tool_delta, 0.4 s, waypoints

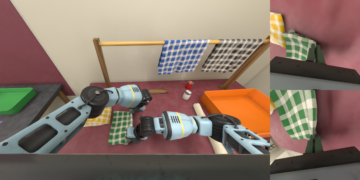R -37 604 179, -46 89 -1, 89 46 2, 4. L -31 607 368, -45 89 -1, 89 45 0, 5. Base. Head 0 45. Camera 1430, 0 70 71, 100 0 0

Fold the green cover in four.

R500501498500500500520 L500502499500500500519 B500500500
